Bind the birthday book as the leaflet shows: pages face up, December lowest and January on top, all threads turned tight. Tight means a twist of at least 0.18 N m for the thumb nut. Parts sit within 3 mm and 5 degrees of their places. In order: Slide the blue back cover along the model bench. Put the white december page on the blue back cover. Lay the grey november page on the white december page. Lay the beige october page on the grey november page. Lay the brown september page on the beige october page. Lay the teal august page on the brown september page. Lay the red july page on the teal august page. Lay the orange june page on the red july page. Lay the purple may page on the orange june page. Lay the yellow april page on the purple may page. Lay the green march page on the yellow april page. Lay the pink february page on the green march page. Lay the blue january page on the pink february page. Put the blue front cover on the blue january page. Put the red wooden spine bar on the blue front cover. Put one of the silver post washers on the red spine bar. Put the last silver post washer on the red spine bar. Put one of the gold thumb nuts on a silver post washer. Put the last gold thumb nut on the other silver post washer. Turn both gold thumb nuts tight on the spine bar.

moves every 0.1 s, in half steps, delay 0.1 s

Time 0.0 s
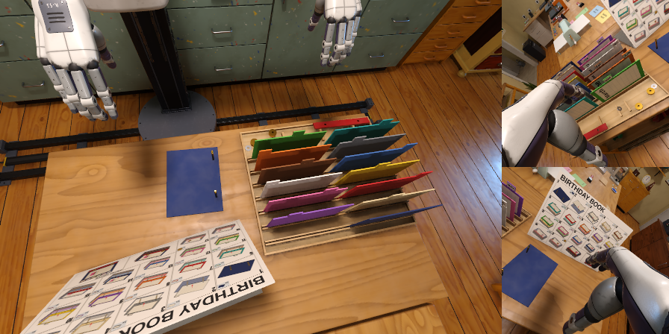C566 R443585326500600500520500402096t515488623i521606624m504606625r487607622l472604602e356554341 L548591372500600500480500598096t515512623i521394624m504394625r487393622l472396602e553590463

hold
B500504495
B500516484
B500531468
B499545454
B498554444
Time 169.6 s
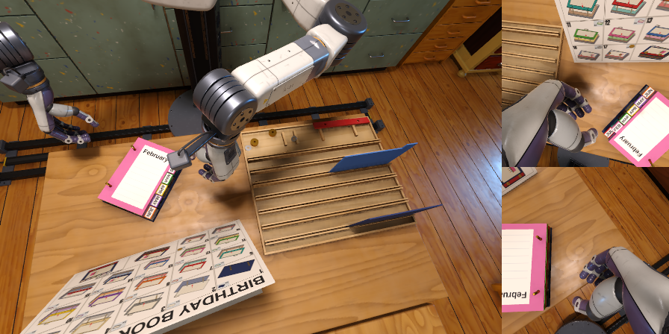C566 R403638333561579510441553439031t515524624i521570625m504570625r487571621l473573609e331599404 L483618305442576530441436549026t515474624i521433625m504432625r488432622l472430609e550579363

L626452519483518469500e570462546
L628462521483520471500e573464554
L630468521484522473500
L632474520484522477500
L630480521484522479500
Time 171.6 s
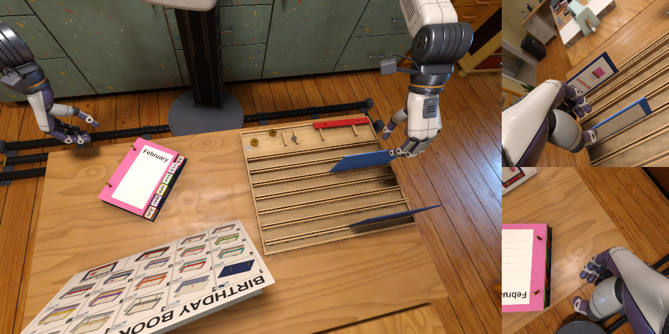C566 R403638333560579510441553439031t515524624i521570625m504570625r487571621l473573609e331599404 L596618322500600500481500598026t515474624i521433625m504432625r488432622l472430609e594569428

hold
hold
L500522500t500496500i500503500m500505500r500506500l500505500
L498544502
L498558502i500503501m500505500l500505500
L498558502t500497501i500503501
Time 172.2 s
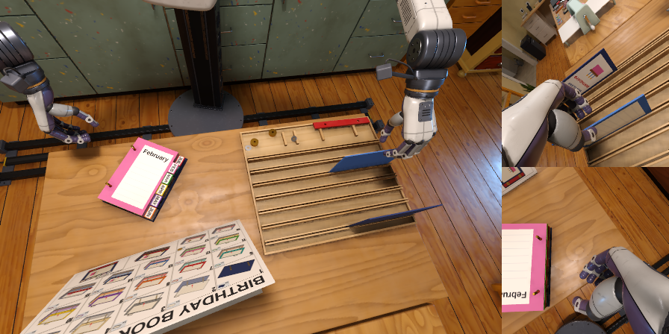C566 R403638333561579510441553439031t515524624i521570625m504570625r487571621l473573609e331599404 L596622322500600501480499598021t515471624i521435625m504436625r488436622l472434609e594569428

L500544502t500495499i499502499m500502499
L500524500t500498500i500502500m500501500
L500508500i500501500
hold
hold
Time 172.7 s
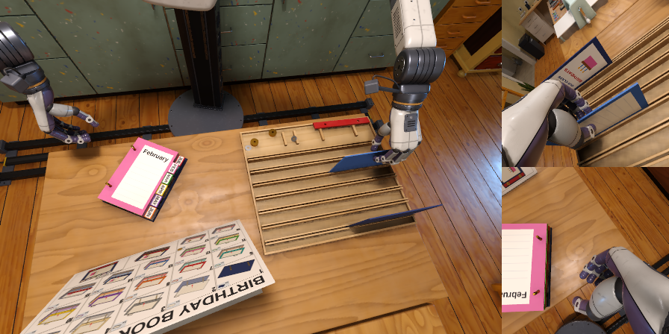C566 R403638333560579510441553439031t515524624i521570625m504570625r487571621l473573609e331599404 L596631322500600501480499598014t515467624i521438626m504439625r488438622l472436609e594570427

hold
Lt502482496i500511496m501511495r500505500l500504500
Lt503479494
Lt503479493i499511496m501511495
Lt504477489i499511495m500510494
Lt504475487
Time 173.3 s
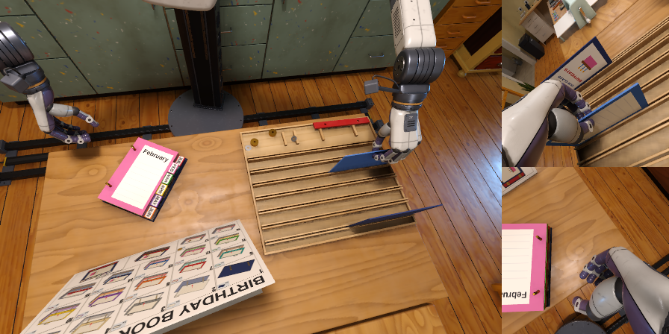C566 R403638333560579510441553439031t515524624i521570625m504570625r487571621l473573609e331599404 L596631322500600501480500598000t516458623i521445623m505445623r488442622l472440609e594570427

Lt504476487
hold
Lm501511494
Lt504477488
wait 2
L500486500
L500468500
L500436500
L498408500
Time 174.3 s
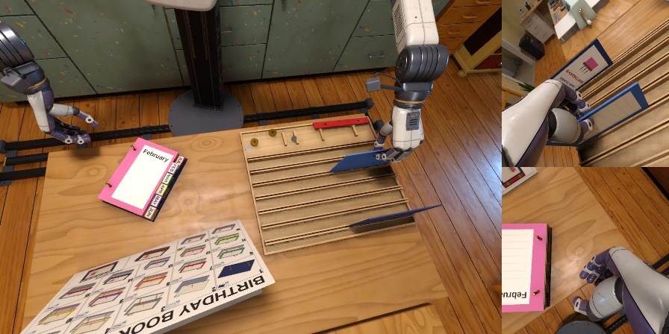C566 R403638333560579510441553439031t515524624i521570625m504570625r487571621l473573609e331599404 L596629322500600500481500598000t517457622i522445623m504444623r488442622l472440609e594569428

L498384500
L496372498
L482370498500498500500
L459382496502496500500
L421420491504490500500
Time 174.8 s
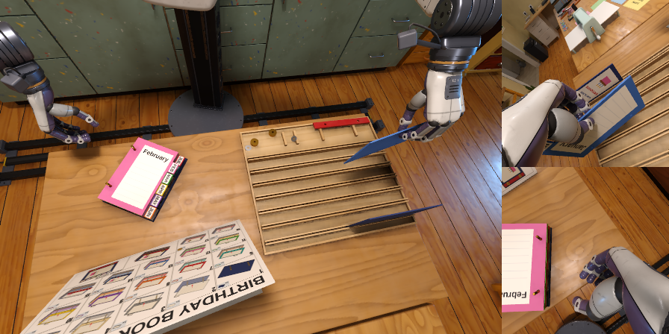C566 R403638333560579510441553439031t515524624i521570625m504570625r487571621l473573609e331599404 L595600322500600500480500598000t518457622i522443624m504446622r488443622l472440609e594568427

Re500500500 L384458486508484501500e487496441
L364488484512476505500e481492427
L360496482515472507500
L362510482517470509500
L362512482519470508500
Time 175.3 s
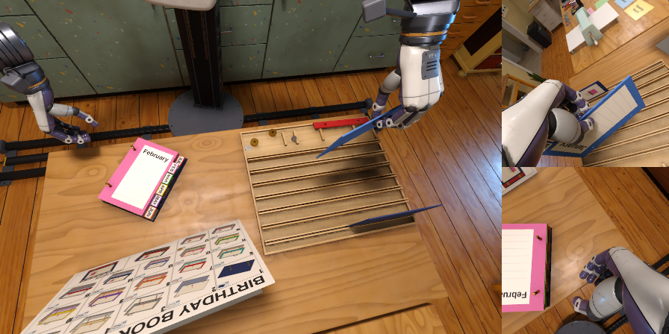C566 R403638333560579510441553439031t515524624i521570625m504570625r487571621l473573609e331599404 L567589319497600507464492593000t518456622i522443624m504446622r488443622l472440609e590567411

L362516484519470512500e447492398
L362516484519470514500e441486405
L364518484522472516500e436492409
L366520484522474518500e430498414
L366526484520476522500
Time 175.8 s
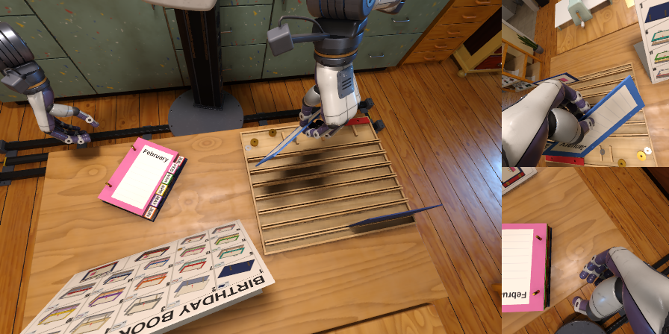C566 R403638333560579510441553439031t515524624i521570625m504570625r487571621l473573609e331599404 L531592315482596521444473578000t518456622i522443624m504446622r488443622l472440609e577565386

L368528484520476524500
L368530486520478526500
L368534486521478528500
L370538485519480530500
L372544485519482532500e434534462
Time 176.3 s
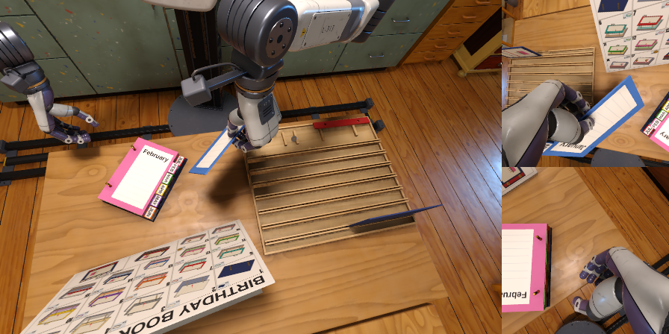C566 R403638333560579510441553439031t515524624i521570625m504570625r487571621l473573609e331599404 L496599311457585531438447558000t518456622i522443624m504446622r488443622l472440609e558569368

L372552487519482536500e439540469
L378558487517482539500e446546477
L384572488518484541500
L394582487516484541500
L413598492516486545500
